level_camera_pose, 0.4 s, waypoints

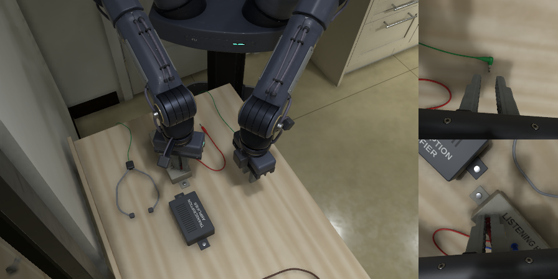R -71 824 498, 0 100 -2, -98 0 19, 7. L 98 826 475, 0 100 0, 46 0 -89, 20. Camera 1667, 0 82 57, 100 0 0
R482706375500600498402500519007 L524706369500600500546500411020

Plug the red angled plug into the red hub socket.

R482706374500600499402500519000 L525712369500600500540500408020
